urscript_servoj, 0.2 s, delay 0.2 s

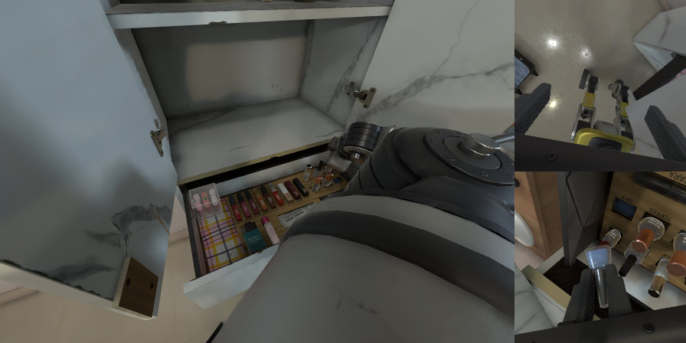R joints 96 137 -117 137 -151 67 11, 181 -566 937, 26 -59 -76, 2 79 -61, 15. L joints 138 36 -101 89 -51 108 -119, 385 165 1270, 0 -2 -100, 9 -100 2, 110. Torso joints 438. Base. Head -50 45. Camera 92 -62 1314, 45 -54 -71, -77 -64 0
servoj([1.6769, 2.3993, -2.0344, 2.3897, -2.6306, 1.1728, 0.1902]) # right
rq_move(221) # right
servoj([2.4071, 0.6355, -1.7562, 1.5589, -0.8815, 1.8775, -2.0784]) # left
rq_move(0) # left
set_torso([0.438])
set_base([0.000, 0.000, 0.0000])
set_head([-0.8740, 0.7849])

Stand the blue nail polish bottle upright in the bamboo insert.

servoj([1.3865, 2.4186, -2.0307, 2.1224, -2.1788, 0.5215, 0.3997]) # right
rq_move(233) # right
servoj([2.4064, 0.6370, -1.7566, 1.5616, -0.8827, 1.8760, -2.0781]) # left
set_head([-0.8720, 0.7846])
